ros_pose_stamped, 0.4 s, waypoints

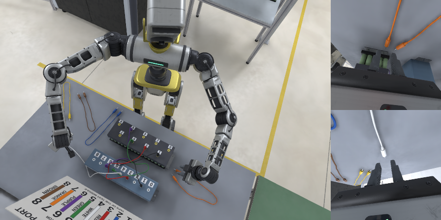R 484 -420 60, -21 -45 -87, 91 -42 0, 26. L 510 235 60, -14 -48 -87, 96 -27 0, 26. Base. Camera 717 92 1102, -46 0 -89, -19 98 9
right_pose: {position: {x: 0.4839, y: -0.4201, z: 0.0602}, orientation: {x: 0.813, y: 0.522, z: -0.219, w: 0.139}}
right_gripper: {position: 0.0256}
left_pose: {position: {x: 0.5102, y: 0.2348, z: 0.0596}, orientation: {x: 0.771, y: 0.582, z: -0.208, w: 0.154}}
left_gripper: {position: 0.0257}
base: {forward: 0.0000, left: 0.0000, turn_left: 0.000}

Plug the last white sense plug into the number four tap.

right_pose: {position: {x: 0.4840, y: -0.4173, z: 0.0151}, orientation: {x: 0.825, y: 0.502, z: -0.222, w: 0.134}}
left_pose: {position: {x: 0.5102, y: 0.2348, z: 0.0595}, orientation: {x: 0.771, y: 0.582, z: -0.208, w: 0.154}}
base: {forward: 0.0001, left: -0.0001, turn_left: 0.000}
